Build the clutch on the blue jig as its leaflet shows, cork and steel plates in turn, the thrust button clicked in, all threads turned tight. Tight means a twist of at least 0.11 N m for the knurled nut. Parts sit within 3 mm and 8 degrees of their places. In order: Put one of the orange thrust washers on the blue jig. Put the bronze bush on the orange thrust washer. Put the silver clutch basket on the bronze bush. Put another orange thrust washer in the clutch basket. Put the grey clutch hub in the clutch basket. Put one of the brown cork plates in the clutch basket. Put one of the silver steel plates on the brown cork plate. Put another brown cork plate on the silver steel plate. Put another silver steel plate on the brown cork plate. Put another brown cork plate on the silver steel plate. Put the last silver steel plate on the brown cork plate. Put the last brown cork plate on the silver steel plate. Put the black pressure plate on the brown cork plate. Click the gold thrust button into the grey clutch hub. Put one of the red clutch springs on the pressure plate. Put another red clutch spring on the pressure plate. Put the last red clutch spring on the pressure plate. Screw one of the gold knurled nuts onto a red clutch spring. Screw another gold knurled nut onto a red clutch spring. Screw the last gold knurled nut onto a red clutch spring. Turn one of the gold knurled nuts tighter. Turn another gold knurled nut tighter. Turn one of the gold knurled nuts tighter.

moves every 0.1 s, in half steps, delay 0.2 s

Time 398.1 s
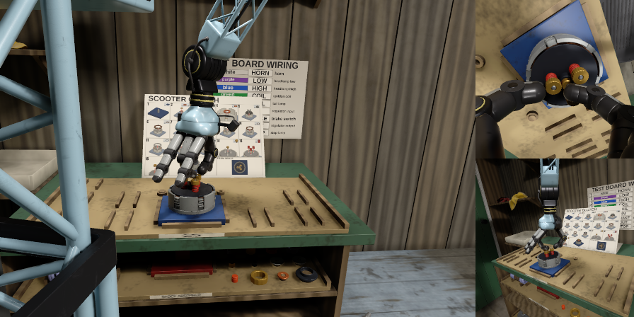C515 R477572464495599490458489410021t500477658i530624658m500521661r470623659e531408426

R501492496508436498500
R499494492510426499500e490484503
R499496485511422501500e497484497
R501498477509420501500e498482494
R503498472509420503500e501480489
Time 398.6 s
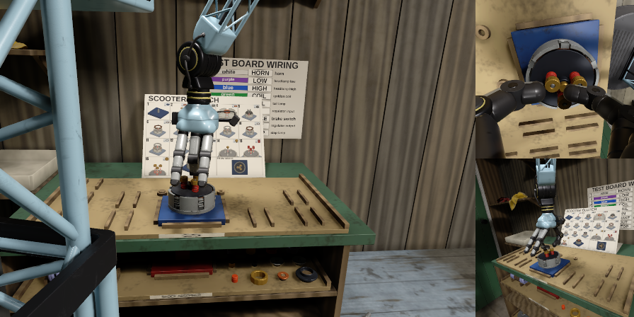C515 R477570463500600495502495400021t500477658i530625657m500521660r470624657e529404427

R500500468510420505500e503480489
R501500470509420508500e498480492
R503504476507420508500
R502508487505426509500
R501508496504436507500
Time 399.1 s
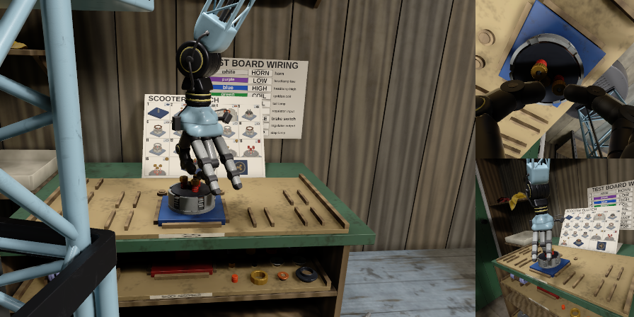C515 R477570456497600503567504426021t500477658i530625657m500521660r470625657e528399425

R500508500504452505500
R500508500501470504500
R502508499501484502500
hold
hold
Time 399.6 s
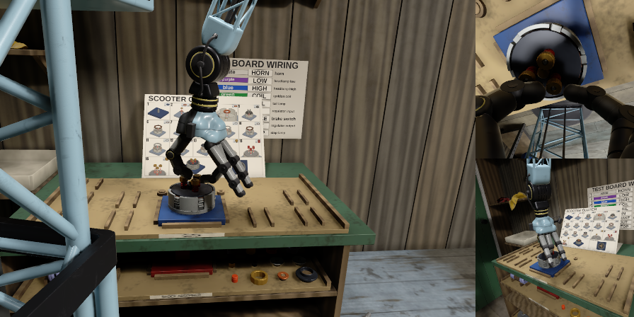C515 R477572455490599504594511469021t500477658i530625657m500521660r470625657e522395430

hold
Rt500504500m500496500
Rt500505500m500495500
hold
Rt500499500m500495500
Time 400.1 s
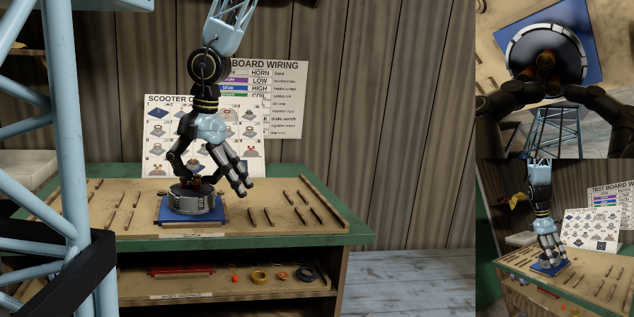C515 R478572455489599504595511471020t500477658i530625657m500520660r470625657e521395431

Rm500495500
Rt500500499m500499499
Rt500503499i500497503m500497498r500497502
Rt500505498i500495504m500496498r500496504
R498500501498504501500i500494505r500494505
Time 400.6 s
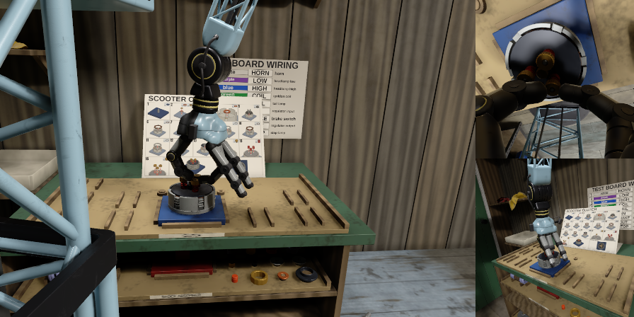C515 R478572455489599504595511471013t500478658i530625657m500514660r470625657e521395431

R499498498498510501500r500495504
R499500498500520500500t500505498i500496503m500495498
R499500498500528500500i500496503m500493497r500496503e546524466
R499500498500534500500t500506498i500495503r500496503
R499500498500536500500t500506497i500496503m500492496r500496503
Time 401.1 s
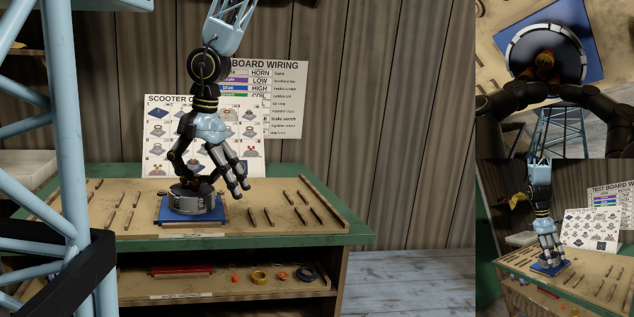C515 R477572455490599504593511464012t500480658i530618662m500515660r470617663e523396429

R499500498500538500500
R499500498500538500500t500507497i500497502m500490495r500497502
R499500498502538499500t500508496i500497502m500489494r500497502
R499500498502538499500i500497502m500488494r500496502
R499500498501538502500t500509495i500497502m500487493r500497502e535534465
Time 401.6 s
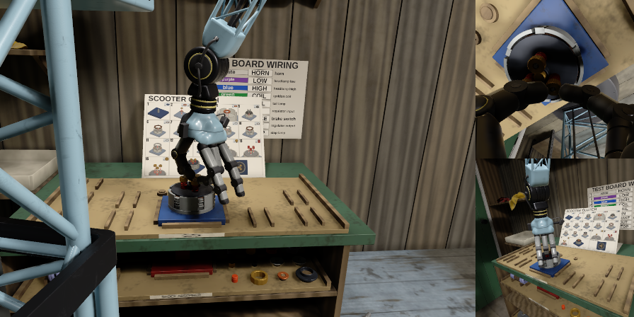C515 R477572454491599506577511437012t500480658i530613666m500515660r470613666e533402421

R499502498501538502500
R497502499500538500500i500497502m500486492r500498502
R498500501500538500500t500510495i500497502m500485492r500497502
R498502501500538500500
R498502501500540500500t500511494i500497502m500484491r500497502e527536472
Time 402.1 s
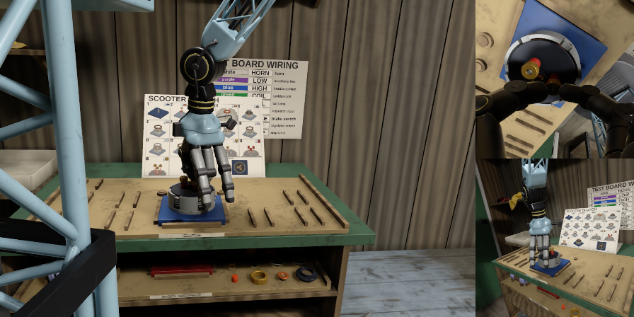C515 R477572454494599509552511415012t500480659i530609669m500515660r470609669e541410413

R498502501500540500500i500497502m500483490r500497502
R498502501500538500500t500512493i500497502m500482490r500497502
R498502501500538500500
R498502501500538500500t500513493i500497501m500481489r500498501
R498502501500538500500t500513492i500497501m500480488
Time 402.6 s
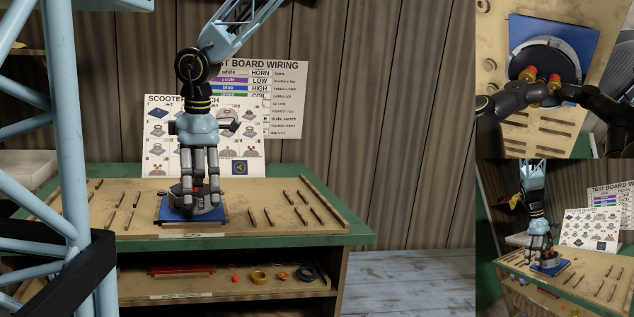C515 R477572454498599511520511403011t500480659i530605672m500515660r470605672e547418407

R498502501500538500500t500514492i500497502m500479488r500498501e517536480
R498502501500538500500i500497501m500479487r500497501
R498502501500540500500
R498502501500540500500t500515491i500497501m500477486r500496502
R498502501500538500500i500498501m500477485r500496502
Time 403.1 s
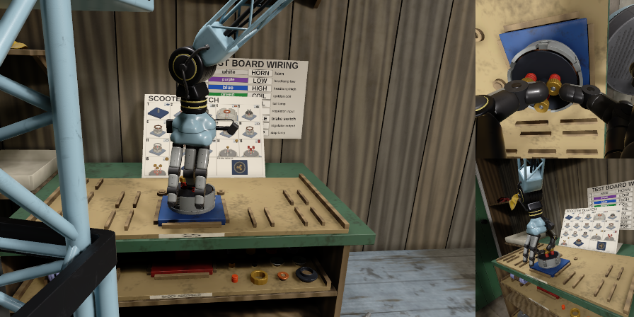C515 R477572454501599511487511401011t500480659i530601674m500515660r470602673e550426402

R498502501500538500500
R499502503500538500500t500516490i500497502m500476485r500497501e508536487
R499502503500540500500
R499502503501540502500
R499502503500538500500
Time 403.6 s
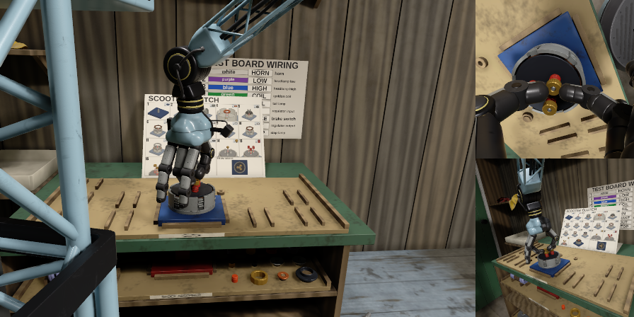C515 R477572454505599510455511412011t500480659i530597675m500515660r470596675e552434399

R499502503500538500500
R499502503500530500500
R499502503502520499500
R501502502500512500500
R501502502500508500500
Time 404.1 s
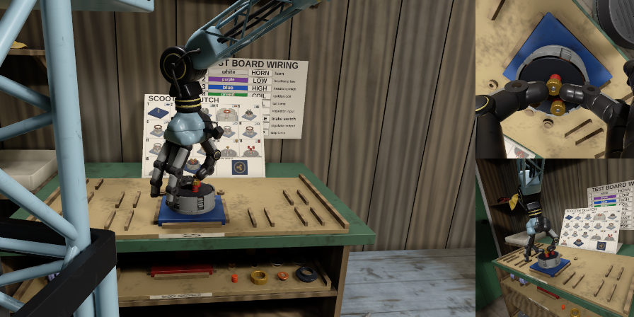C515 R476572454508599508429511430011t500481659i530595676m500515660r470595676e553440397

R501502502500508500500
R501502502500508500500
R501502502500506500500
R501502502500504500500
hold
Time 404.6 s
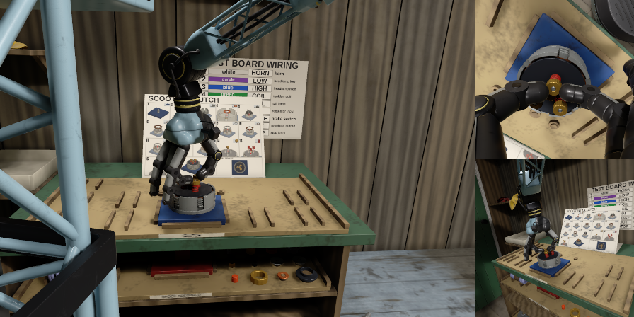C515 R476572454508599507424511436011t500481659i530595676m500515660r470595676e554442397

R501502502500502500500e503508495
R501502502500502500500
R501502502500504500500
hold
hold
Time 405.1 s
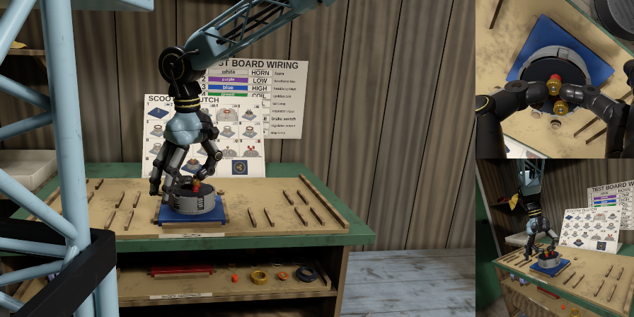C515 R476572454509599507422511438011t500481659i530595676m500515660r470595676e554443396

hold
R500500500
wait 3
Rt500512493m500481489r500499500
Rt500504498m500493497r500499500
R501502502t500499500m500500501r500501500
Rm500501500r500501500
Rt500498500
Rm500502500
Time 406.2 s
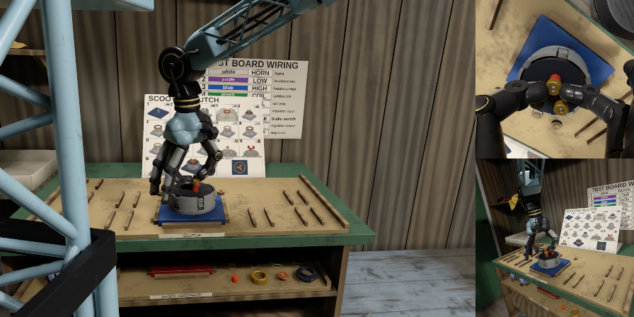C515 R476572454509599507422511439012t500480659i530595676m500515661r470595676e554443396

Rt500496500m500504500
Rt500496500m500505500
Rm500505500
Rt500499500i500512494m500502500r500512494
Ri500517491r500519489
Rt500501500i500521487m500499500r500520488
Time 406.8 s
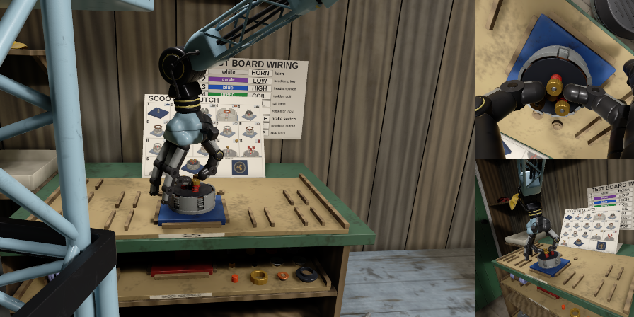C515 R477572455509599507422511439022t500476659i530595676m500521660r470596676e554443396

R500498500500496500500i500515490r500516489
R500494500499480503500i500512491r500511491
R500492500497460503500i500508493r500507494
R500490500497440503500i500505495r500505496
R502492499495426504500i500503497e491436518
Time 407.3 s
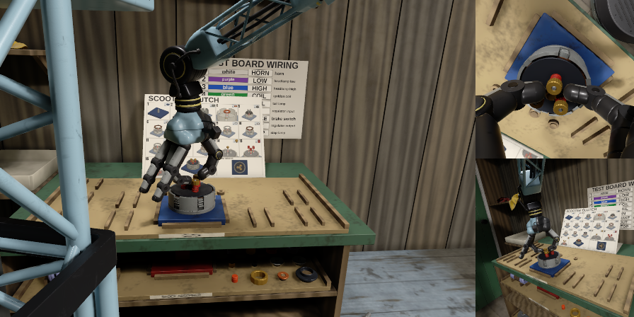C515 R476572455507600507427510432021t500477658i530620661m500521660r470621660e554442396

R500492500492418502500i500503497e485436526
R497494503492416502500i500503497e476438537
R494494506492416502500t500501499
R490496509492416501500i500503497e464446552
R485496511491414499500i500503497e458458558
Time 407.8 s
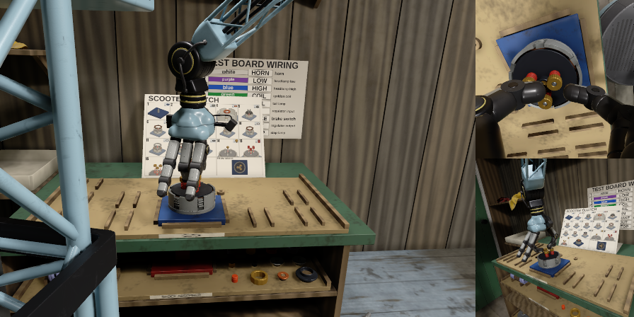C515 R476570455501600505479505402020t500477659i530619662m500521660r470625657e550427403

R481500513491414497500i500503497e457462560
R479500513491412497500i500503497e448464565
R481498513492408496500e447466562
R481500513494404494500i500505496e446472560
R484504509495398491500e445476558
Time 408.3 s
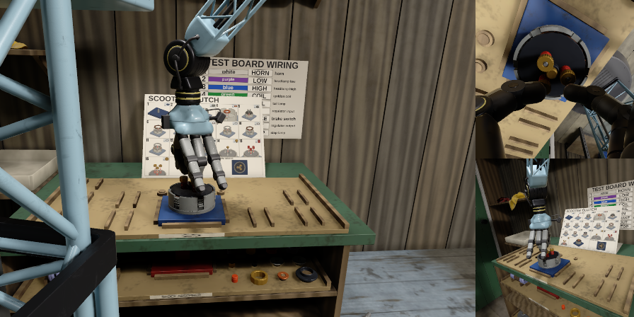C515 R472570458502600498559497420020t500477658i530616664m500521660r470625657e539415418

R490508508495402491500e446478553
R495508504496414493500i500505496e453480543
R498508501498436494500i500505496e466488530
R499508498501460496500e482496516
R500506500501482497500
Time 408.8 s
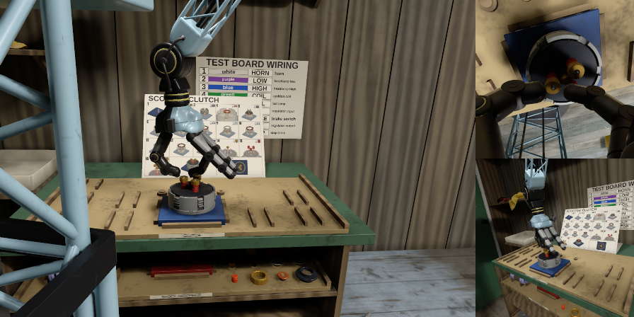C515 R470571460510599498599490489020t500477658i530622660m500521660r470625657e526409432

R500502500500494500500i500502498
R500500500
hold
hold
Rt500503500i500502498m500497500
Rt500505500m500495500
